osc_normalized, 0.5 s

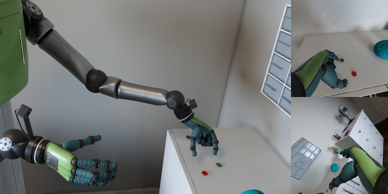R 474 -234 243, 83 55 -7, 55 -83 -3, 96, tips 15 -12 123, 21 106 124, 4 106 125, -13 107 122, -28 104 102. L 770 86 48, 17 -55 -81, -90 -42 10, 47, tips 15 -4 123, 15 -90 124, 6 -43 74, -10 -40 66, -21 -39 60. Camera 615 -766 674, -8 89 -45, 99 13 7

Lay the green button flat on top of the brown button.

[0.000, 0.000, 0.000, 0.000, 0.000, 0.000, -1.00, 0.000, 0.000, 0.000, 0.000, 0.000, 0.000, 0.000, 0.000, 0.000, 0.000, 0.000, 0.000, 0.000, 0.000, 0.000, 0.123, -0.105, -0.115, 0.000, 0.000, 0.000, 0.02, 0.000, 0.000, 0.000, 0.000, 0.000, 0.000, 0.000, 0.000, 0.000, 0.000, 0.000, 0.000, 0.000, 0.000, 0.000]
